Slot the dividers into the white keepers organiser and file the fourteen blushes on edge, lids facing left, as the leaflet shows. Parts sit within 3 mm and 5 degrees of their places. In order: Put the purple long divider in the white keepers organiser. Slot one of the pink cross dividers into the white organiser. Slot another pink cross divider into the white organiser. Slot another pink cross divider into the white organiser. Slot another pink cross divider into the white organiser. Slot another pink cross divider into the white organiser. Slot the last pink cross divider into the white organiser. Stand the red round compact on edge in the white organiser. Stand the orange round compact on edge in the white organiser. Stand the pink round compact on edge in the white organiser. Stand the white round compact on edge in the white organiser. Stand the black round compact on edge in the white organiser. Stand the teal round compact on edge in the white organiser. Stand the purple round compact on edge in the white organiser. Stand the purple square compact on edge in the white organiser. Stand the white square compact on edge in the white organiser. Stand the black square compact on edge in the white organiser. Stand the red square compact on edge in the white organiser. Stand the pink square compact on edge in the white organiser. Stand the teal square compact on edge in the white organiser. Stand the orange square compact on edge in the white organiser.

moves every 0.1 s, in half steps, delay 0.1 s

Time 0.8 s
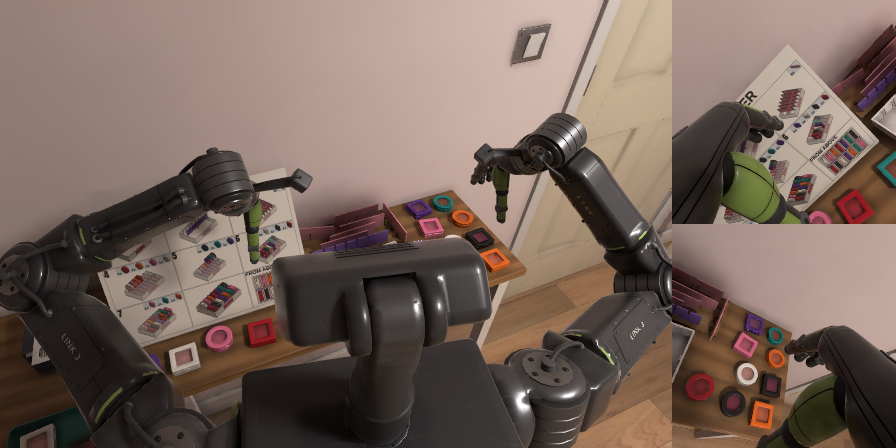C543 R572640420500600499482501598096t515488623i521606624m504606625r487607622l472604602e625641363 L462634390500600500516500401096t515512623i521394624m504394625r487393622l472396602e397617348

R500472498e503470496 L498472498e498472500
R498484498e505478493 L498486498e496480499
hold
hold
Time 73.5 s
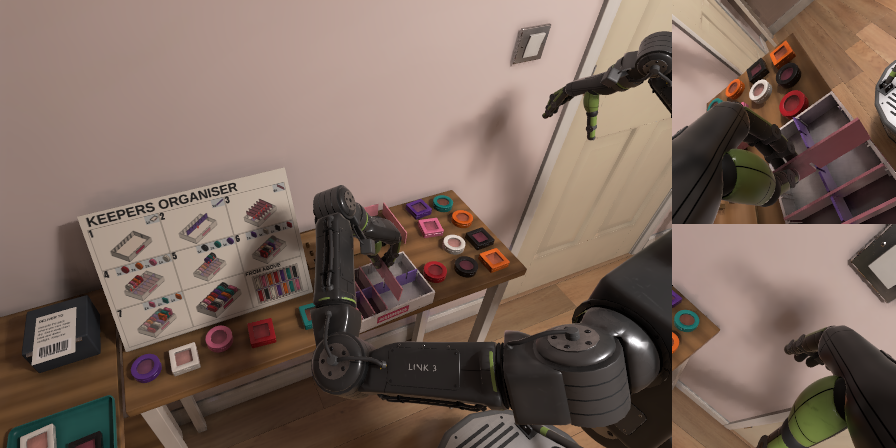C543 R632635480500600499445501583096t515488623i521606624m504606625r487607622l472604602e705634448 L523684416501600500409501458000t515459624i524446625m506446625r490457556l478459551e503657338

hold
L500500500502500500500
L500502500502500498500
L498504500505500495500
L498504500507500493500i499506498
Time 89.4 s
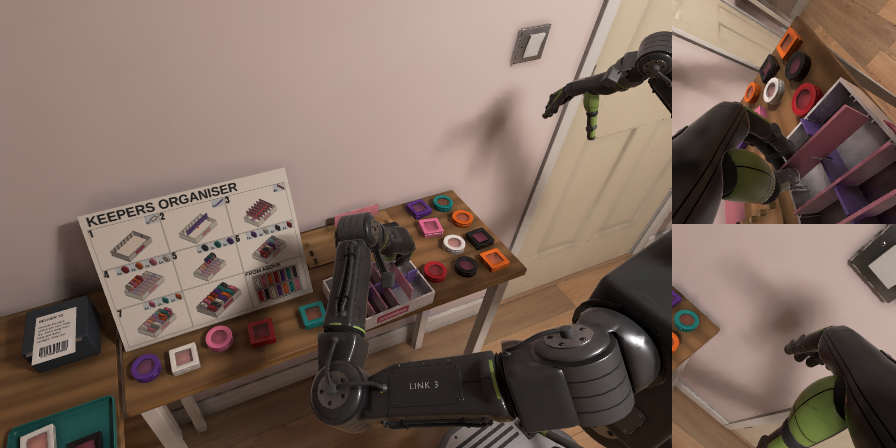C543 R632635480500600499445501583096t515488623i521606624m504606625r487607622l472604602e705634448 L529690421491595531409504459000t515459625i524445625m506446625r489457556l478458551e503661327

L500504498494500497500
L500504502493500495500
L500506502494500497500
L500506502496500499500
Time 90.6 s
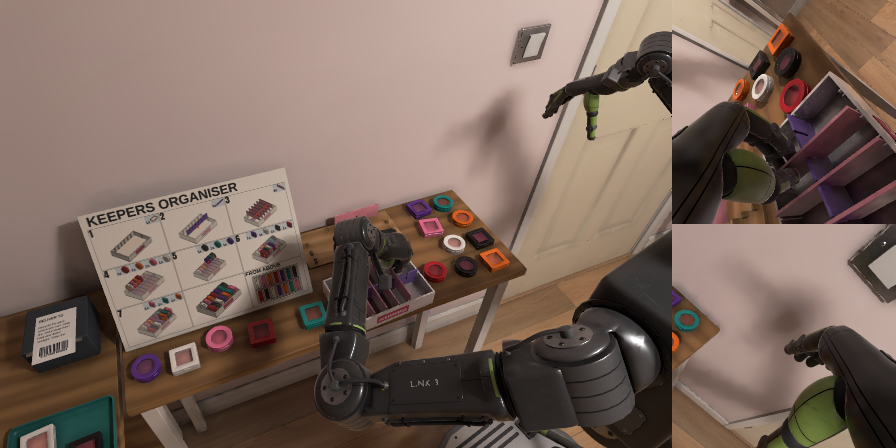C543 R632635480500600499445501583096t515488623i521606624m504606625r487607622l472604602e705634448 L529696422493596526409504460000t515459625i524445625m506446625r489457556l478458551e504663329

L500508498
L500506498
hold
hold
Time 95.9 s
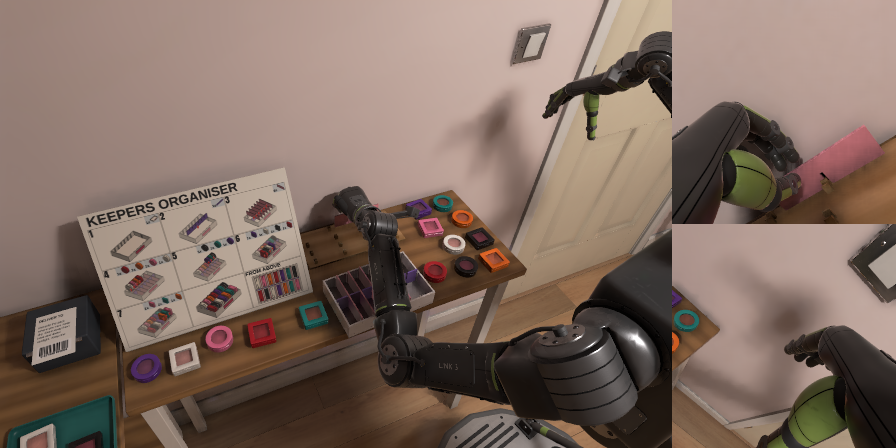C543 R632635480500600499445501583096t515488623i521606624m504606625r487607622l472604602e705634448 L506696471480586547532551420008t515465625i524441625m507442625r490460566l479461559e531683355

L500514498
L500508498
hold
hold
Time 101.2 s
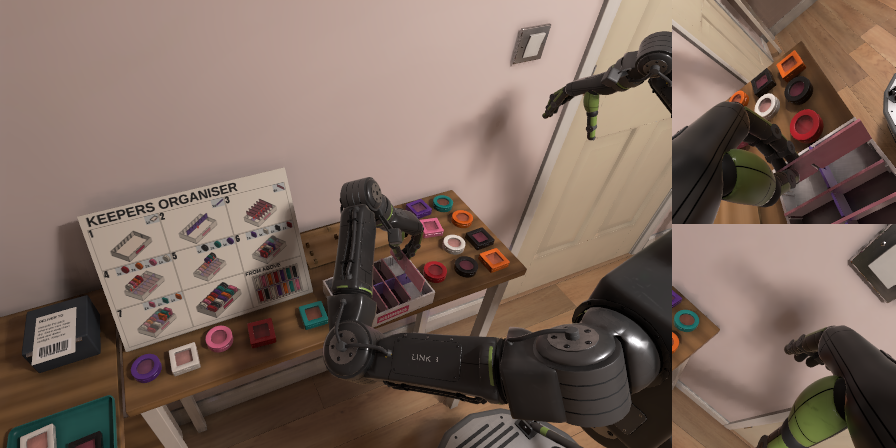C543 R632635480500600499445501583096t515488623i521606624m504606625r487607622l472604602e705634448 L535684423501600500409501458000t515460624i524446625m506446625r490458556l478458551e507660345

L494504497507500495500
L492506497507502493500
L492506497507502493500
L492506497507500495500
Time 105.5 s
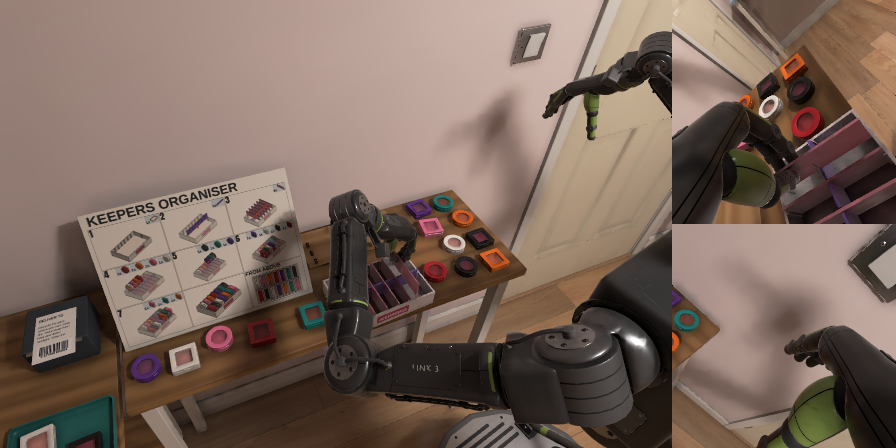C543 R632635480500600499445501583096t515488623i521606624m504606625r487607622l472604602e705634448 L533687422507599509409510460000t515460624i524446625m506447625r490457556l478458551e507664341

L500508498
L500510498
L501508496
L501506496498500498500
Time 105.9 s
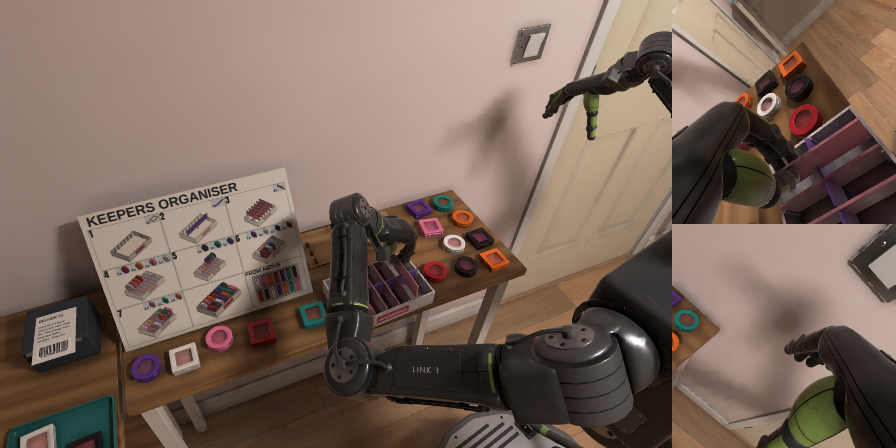C543 R632635480500600499445501583096t515488623i521606624m504606625r487607622l472604602e705634448 L533689422506599509409509460000t515460624i524446625m506447625r490457556l478458551e507664340

L500504500494500497500
L500506502492500497500
L498506502494500497500
L498508500496500497500
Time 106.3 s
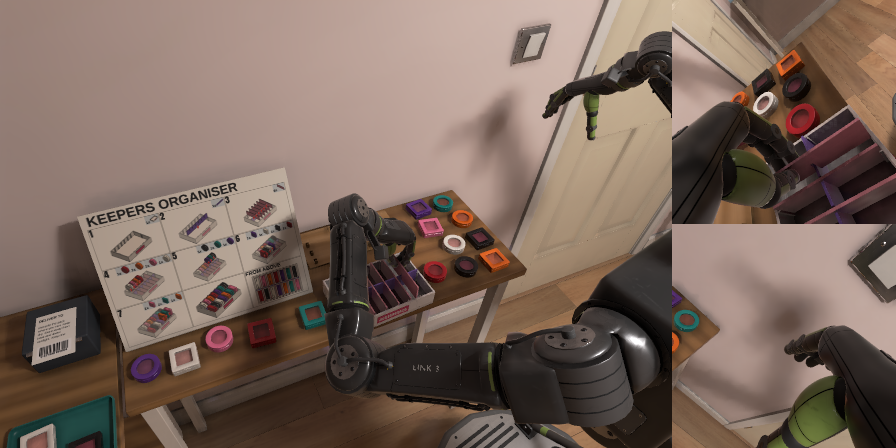C543 R632635480500600499445501583096t515488623i521606624m504606625r487607622l472604602e705634448 L533691423508600505409510460000t515460624i524446625m506447625r490457556l478458551e508665342

L500508498
L500510498
L500510498
L500510498
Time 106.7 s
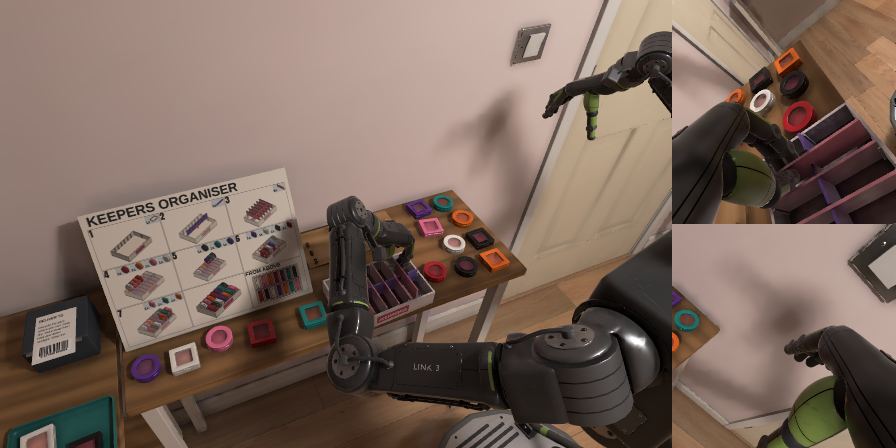C543 R632635480500600499445501583096t515488623i521606624m504606625r487607622l472604602e705634448 L533693423509600504409510460000t515460624i524446625m506447625r490457556l478458551e508665342

L500498498
hold
hold
hold
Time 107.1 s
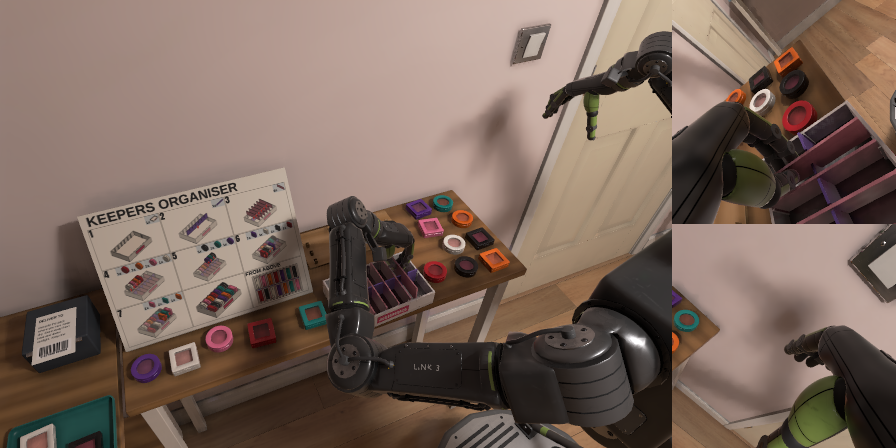C543 R632635480500600499445501583096t515488623i521606624m504606625r487607622l472604602e705634448 L533693423509600504409510460000t515460624i524446625m506447625r490457556l478458551e508665342

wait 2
L501494496
L499490496
L498482498t501490497i498506498m500505498
L500478498
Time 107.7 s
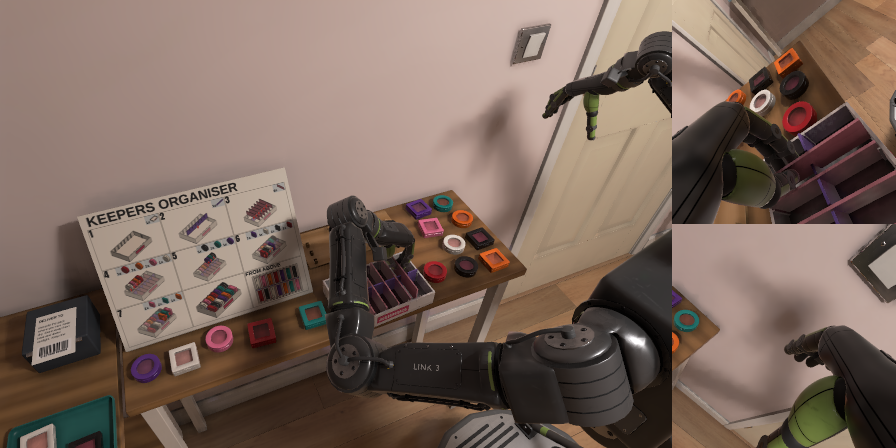C543 R632635480500600499445501583096t515488623i521606624m504606625r487607622l472604602e705634448 L533692423509600504409510460000t515460624i524446625m506447625r490457556l478458551e508665342

L500480498
L500484498
hold
L500494498
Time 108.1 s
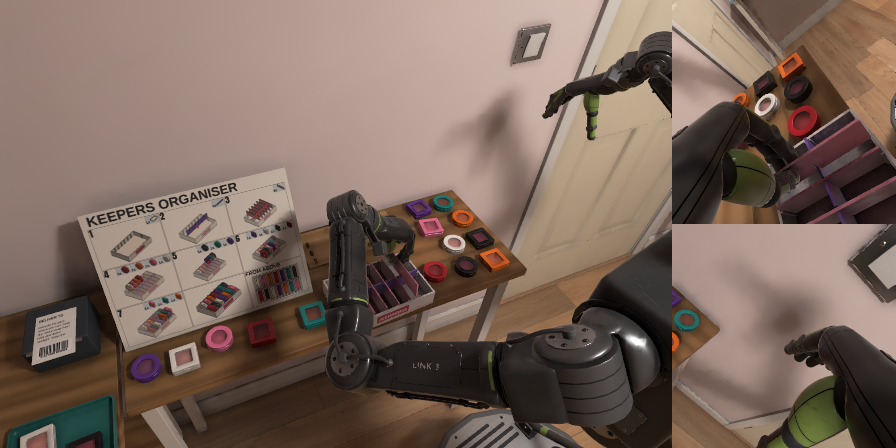C543 R632635480500600499445501583096t515488623i521606624m504606625r487607622l472604602e705634448 L533689423509600504409510460000t515460624i523447625m506447625r490457556l478458551e508664343

hold
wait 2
L498498498502500500500
L499496496504500503500
L499494494506500503500
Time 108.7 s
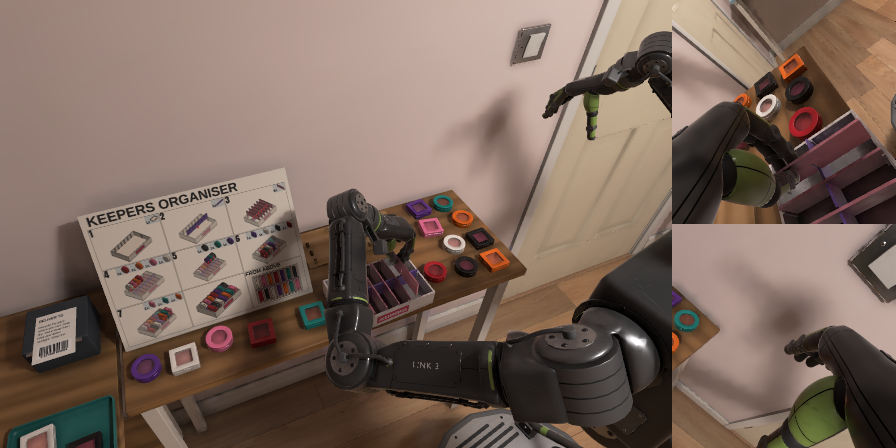C543 R632635480500600499445501583096t515488623i521606624m504606625r487607622l472604602e705634448 L533688423509600504409510460000t515460624i523447625m506447625r490457556l478458551e508664343

L497492494507500505500
L497494494507500505500
L499498496506500503500
L499502496
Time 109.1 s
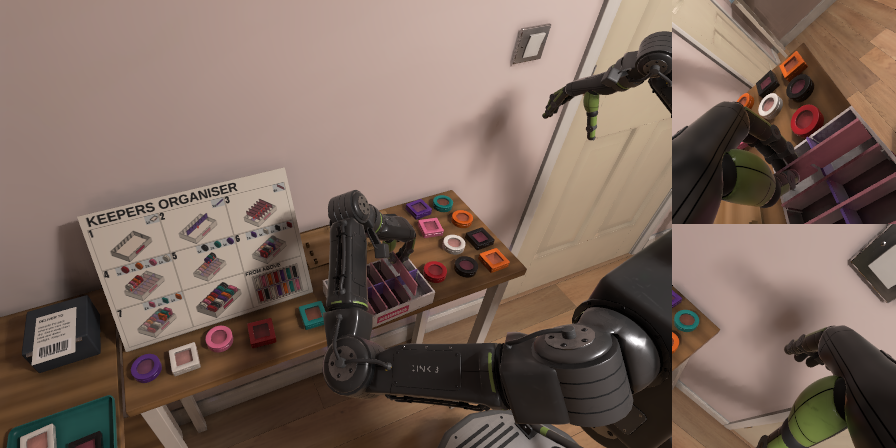C543 R632635480500600499445501583096t515488623i521606624m504606625r487607622l472604602e705634448 L532687422506599509409509460000t515460624i523447625m506447625r490457556l478458551e507664340

L498506498
L500508498
L503508496
L501506496498500500500
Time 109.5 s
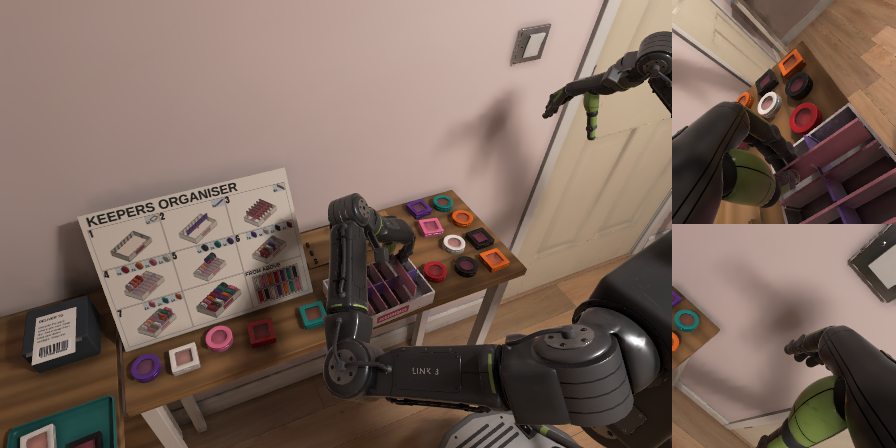C543 R632635480500600499445501583096t515488623i521606624m504606625r487607622l472604602e705634448 L532688422505599510409509460000t515460624i523447625m506447625r490457556l478458551e507664340

L500504498494500497500
L500504502492500497500
L498506502492500497500
L498508500
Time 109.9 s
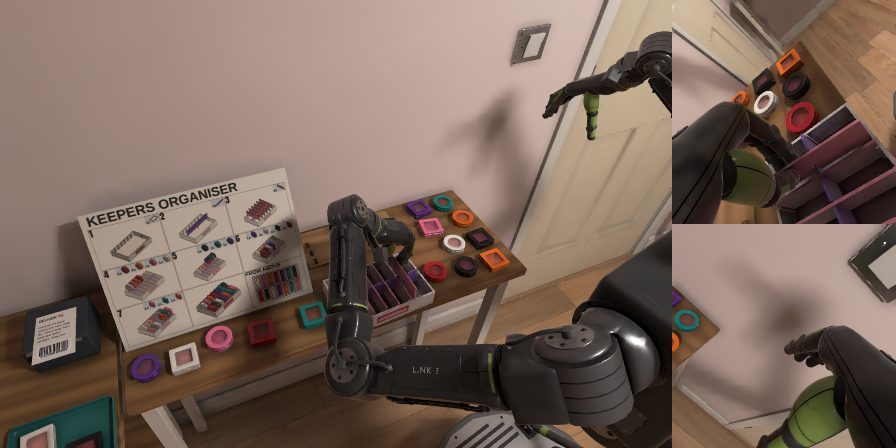C543 R632635480500600499445501583096t515488623i521606624m504606625r487607622l472604602e705634448 L532690422507600506409509460000t515460624i523447625m506447625r490457556l478458551e507665341

L500508498
L500510498
L500510498
L500510498
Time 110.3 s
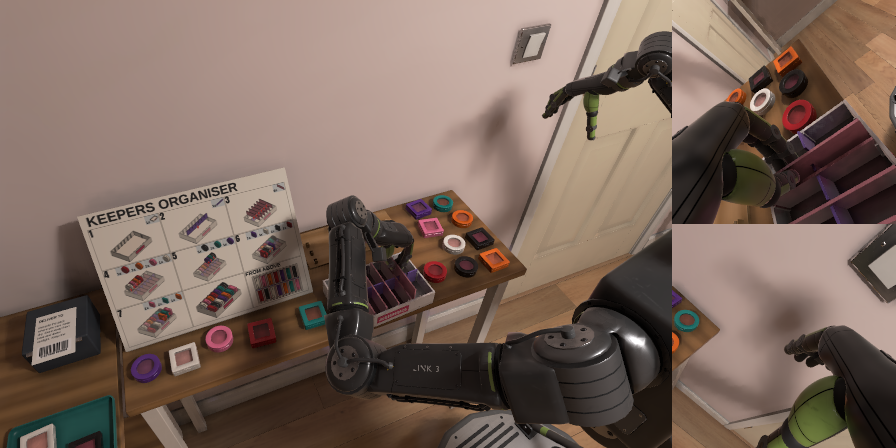C543 R632635480500600499445501583096t515488623i521606624m504606625r487607622l472604602e705634448 L532692422508600504409509460000t515460624i523447625m506447625r490457556l478458551e508665341

L500498498
hold
hold
hold
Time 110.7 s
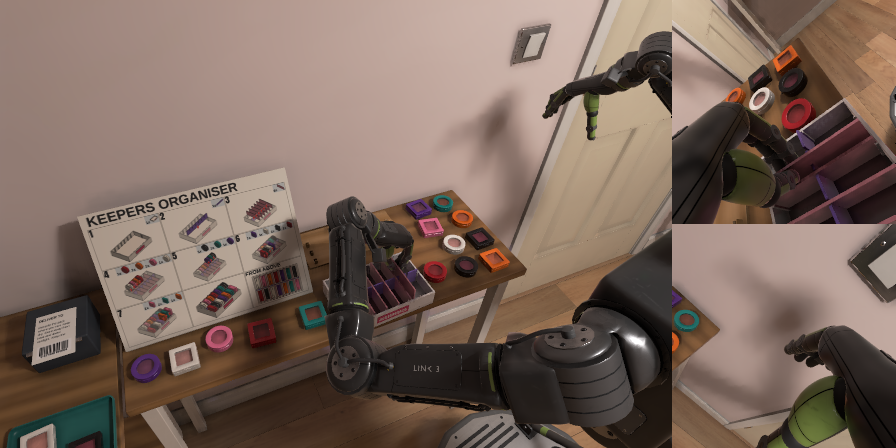C543 R632635480500600499445501583096t515488623i521606624m504606625r487607622l472604602e705634448 L532693422508600504409509460000t515460624i523447625m506447625r490457556l478458551e508665342

hold
hold
L498494498
L498490498
L500482498
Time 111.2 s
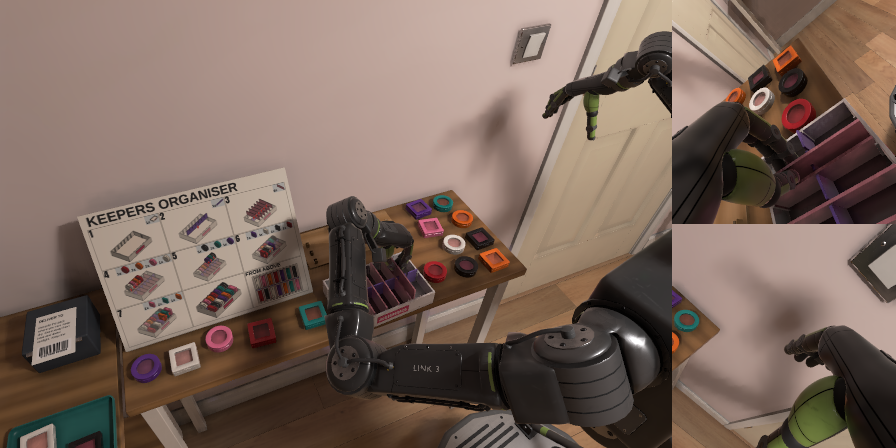C543 R632635480500600499445501583096t515488623i521606624m504606625r487607622l472604602e705634448 L532692422508600504409509460000t515460624i523447625m506447625r490457556l478458551e508665342

L500478498
L500478498
L500484498
L500490498
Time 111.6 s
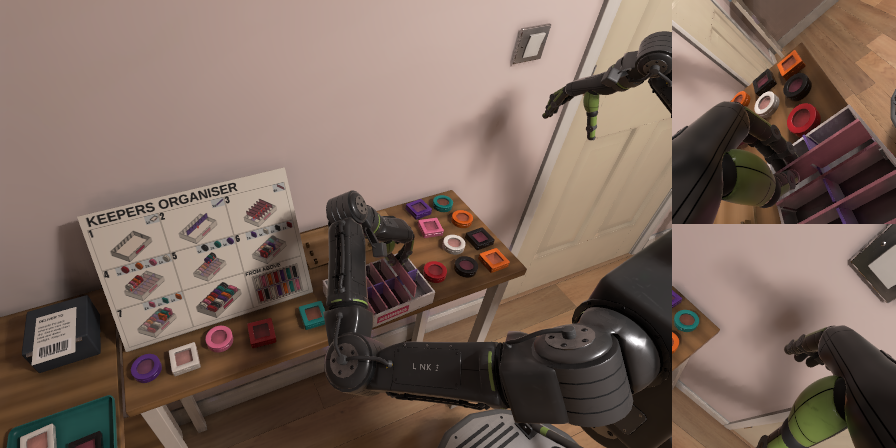C543 R632635480500600499445501583096t515488623i521606624m504606625r487607622l472604602e705634448 L532688422508600505409509460000t515460624i523447625m506447625r490457556l478458551e508664342

hold
hold
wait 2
L504496499502500500500
L508496501
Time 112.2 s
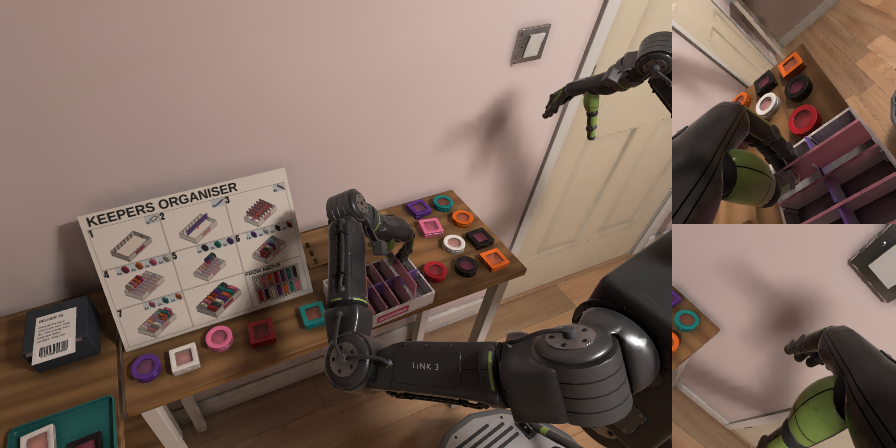C543 R632635480500600499445501583096t515488623i521606624m504606625r487607622l472604602e705634448 L532688422508600505409509460000t515460624i523447625m506447625r490457556l478458551e507664342

L510496501504498501500
L510494501504500501500
L510494499504500503500
L512496500506500503500
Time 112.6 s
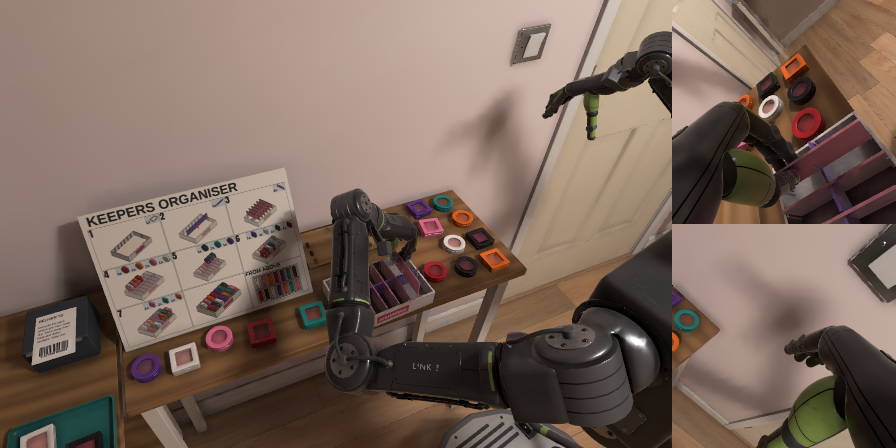C543 R632635480500600499445501583096t515488623i521606624m504606625r487607622l472604602e705634448 L534687423507600507409509460000t515460624i523447625m506447625r490457556l478458551e508664342

L510500501
L506504501504500501500
L504506499
L503508496
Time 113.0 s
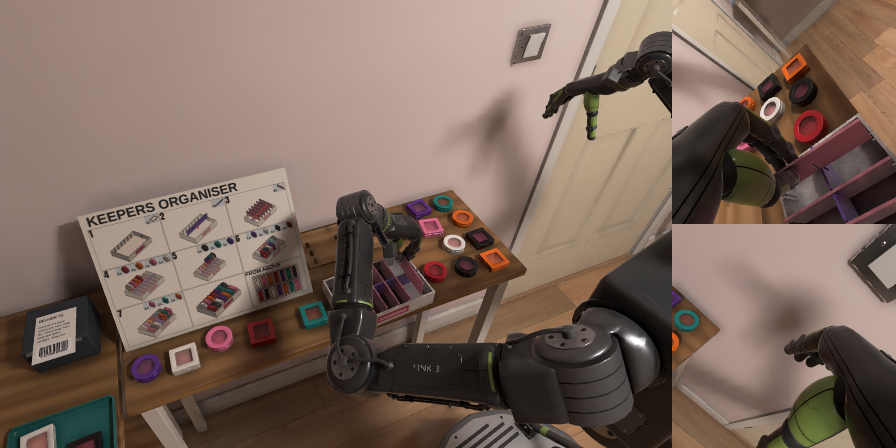C543 R632635480500600499445501583096t515488623i521606624m504606625r487607622l472604602e705634448 L536688424506599510409509460000t515460624i523447625m506447625r490457556l478458551e508665342

L501506496
L501506496498500500500
L498506498494500497500
L498506500492500497500
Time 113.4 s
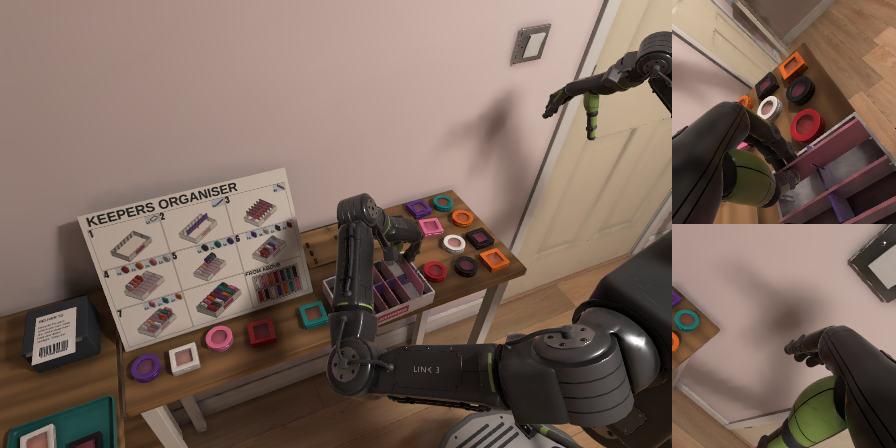C543 R632635480500600499445501583096t515488623i521606624m504606625r487607622l472604602e705634448 L536690424506599509409509460000t514460624i523447625m506447625r490457556l478458551e508666341

L500506502492500497500
L500506502494500497500
L498508498
L499508496
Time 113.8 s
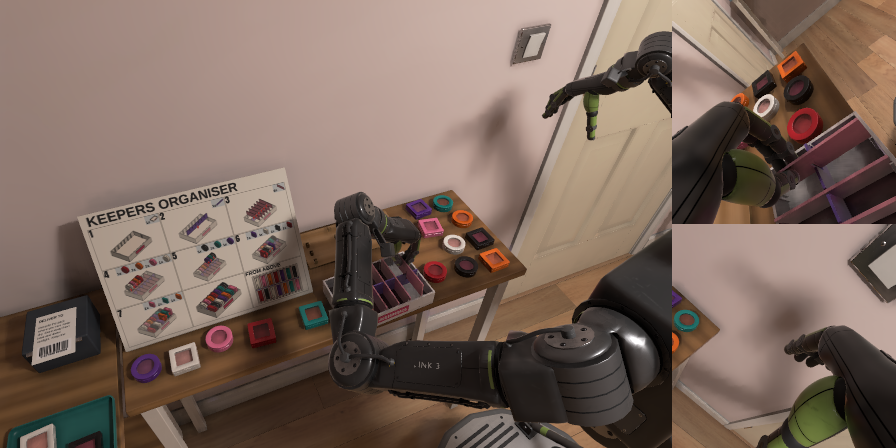C543 R632635480500600499445501583096t515488623i521606624m504606625r487607622l472604602e705634448 L536691424508600504409509459000t514460624i523447625m506447625r490457556l478458551e509666344

L500498498
hold
L501496496
hold
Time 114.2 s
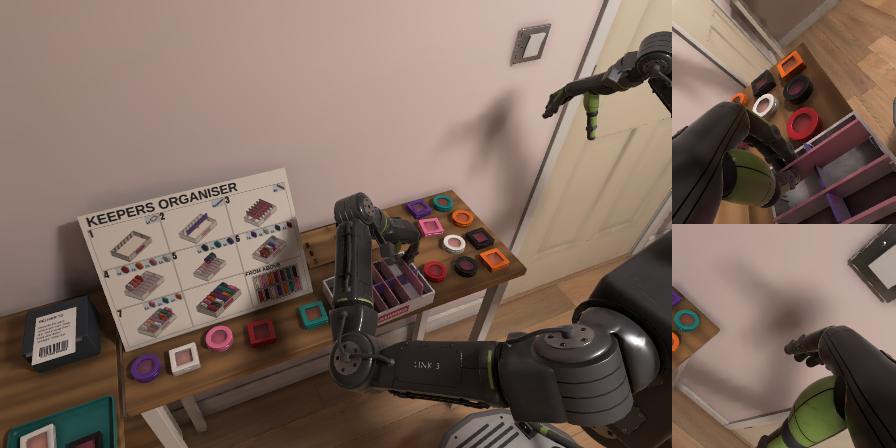C543 R632635480500600499445501583096t515488623i521606624m504606625r487607622l472604602e705634448 L536692424508600504409509459000t515460624i523447625m506447625r490457556l478458551e509666344

hold
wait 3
L500498498499500504500
L500500498
L500504498
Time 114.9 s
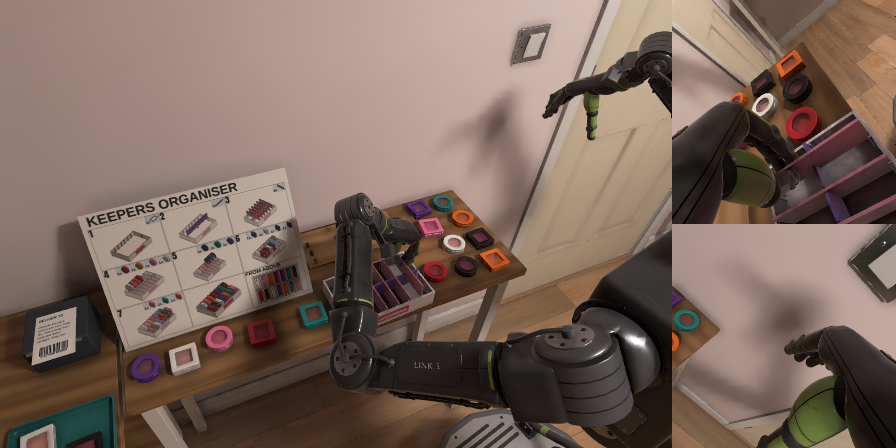C543 R632635480500600499445501583096t515488623i521606624m504606625r487607622l472604602e705634448 L536692424507600504409508459000t515460624i523447625m506447625r490457556l478458551e509666344

L500508498
L500510498
L501510496
L501510496
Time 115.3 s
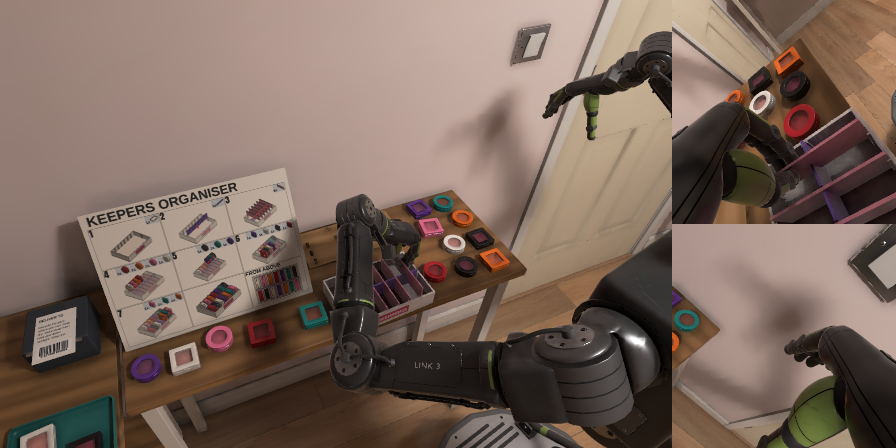C543 R632635480500600499445501583096t515488623i521606624m504606625r487607622l472604602e705634448 L536693424507600504409508459000t515460624i523447625m506447625r490457556l478458551e509666344

L498510498
L498510498
L500508498
L500504498
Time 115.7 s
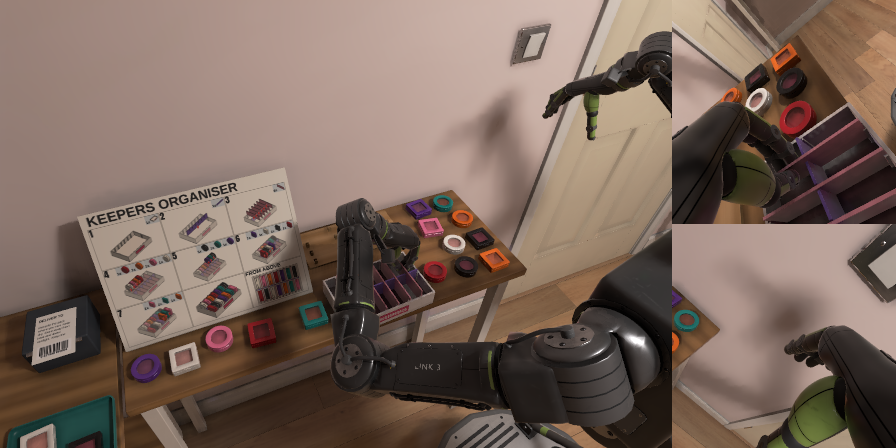C543 R632635480500600499445501583096t515488623i521606624m504606625r487607622l472604602e705634448 L536696424507600504409508459000t515460624i523447625m506447625r490457556l478458551e510667343

hold
hold
L498498498t501493498i500503499m500504498
Lt500498500i500501500m500501500
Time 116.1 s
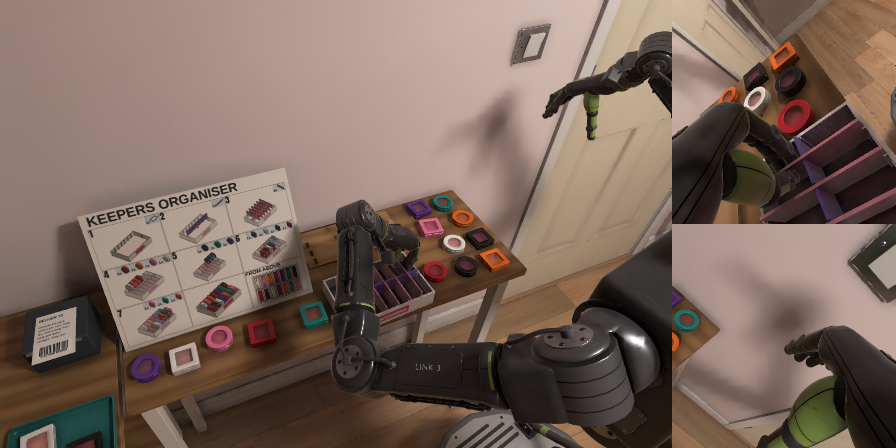C543 R632635480500600499445501583096t515488623i521606624m504606625r487607622l472604602e705634448 L536697424507600504409508459000t515460624i523447625m506447625r490457556l478458551e510668343

Lt500501500i500499500m500499500
Lt500503500i500497500m500497500
Lt500504500i500496500m500496500
Lt500504500
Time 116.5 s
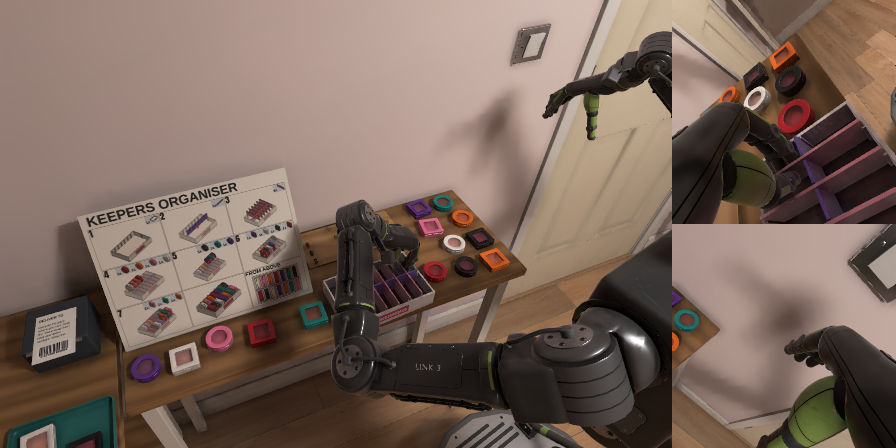C543 R632635480500600499445501583096t515488623i521606624m504606625r487607622l472604602e705634448 L536697424507600504409508459003t515463624i523444625m506444625r490457556l478458551e510668343

Lm500497500r500502502l500501502
Li500499500r500503504l500501503
Li500499500r500502507l501502506
Lm500499500l501501503
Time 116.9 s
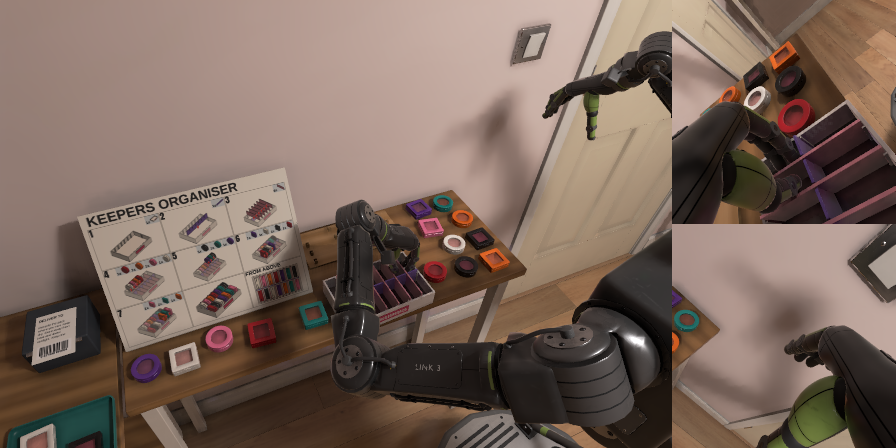C543 R632635480500600499445501583096t515488623i521606624m504606625r487607622l472604602e705634448 L536697424507600504409508459009t515466624i523441625m506441625r490459559l478459553e510668343

L500496498r500501503
L500488498r500500502l500500502
L500476498r500500502
L500458498r500500502
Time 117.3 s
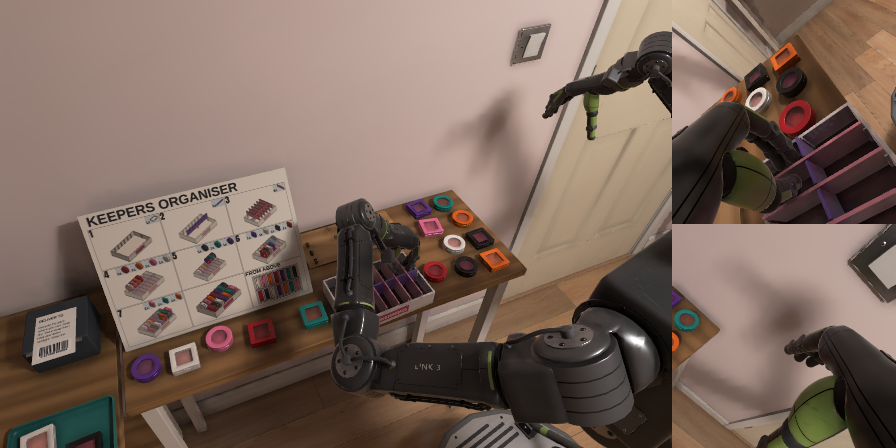C543 R632635480500600499445501583096t515488623i521606624m504606625r487607622l472604602e705634448 L536695424507600504409508459010t515466624i523441626m506440625r490460564l478460557e510667343

L501444496r500500502l500500502
L501442496
L500452498
L500472498
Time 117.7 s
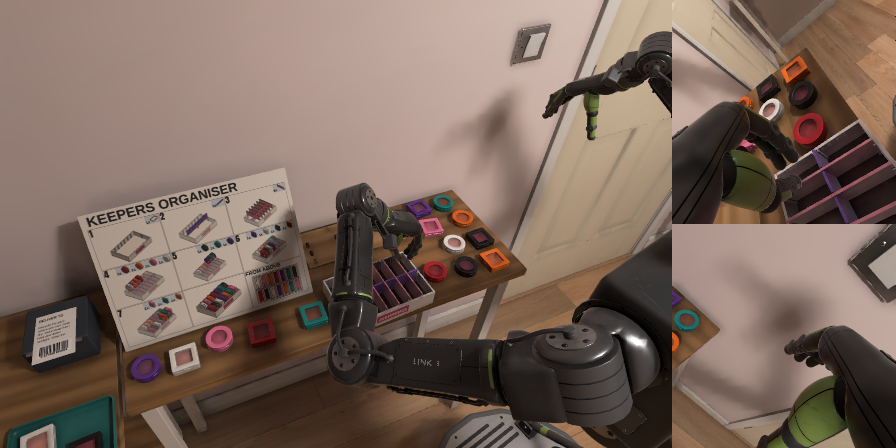C543 R632635480500600499445501583096t515488623i521606624m504606625r487607622l472604602e705634448 L536684424506600504409507459010t515466624i523441626m506440625r490460566l478460559e508663345

L500490498l501501501
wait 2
Li500499500
Lt500506501i500491502m500504497
Lt500521503i498476503m499514483
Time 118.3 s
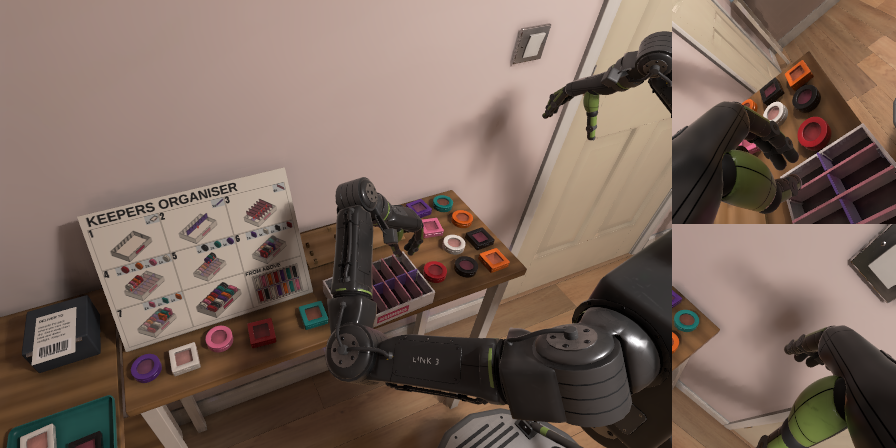C543 R632635480500600499445501583096t515488623i521606624m504606625r487607622l472604602e705634448 L536682424507600504409508459011t515466624i523440626m506440625r490460566l479461560e508662346

Lt500536501i497464501m499517465
Lt500538497i494465496m499511462
Lt500527496i494478495m501502472
Li495490497m501500486
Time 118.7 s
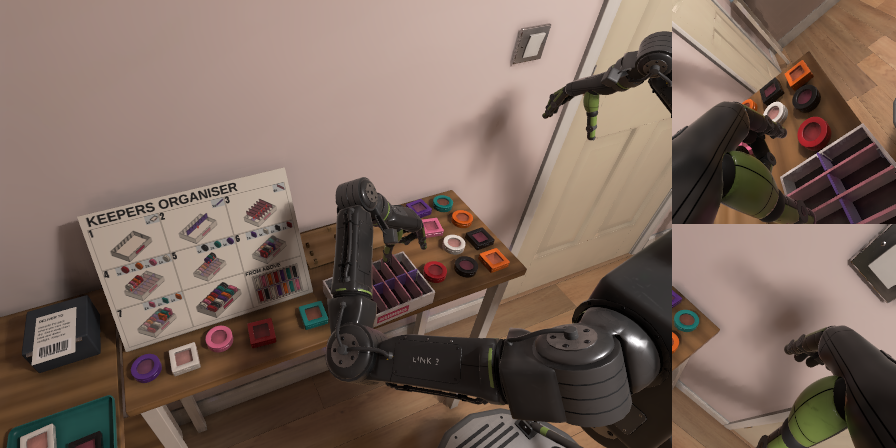C543 R632635480500600499445501583096t515488623i521606624m504606625r487607622l472604602e705634448 L536682424507600504409508459059t515504625i519402626m505458586r490460566l479461560e508662346

Lt501505499
Lm500499495
hold
Lt500499500i500501500
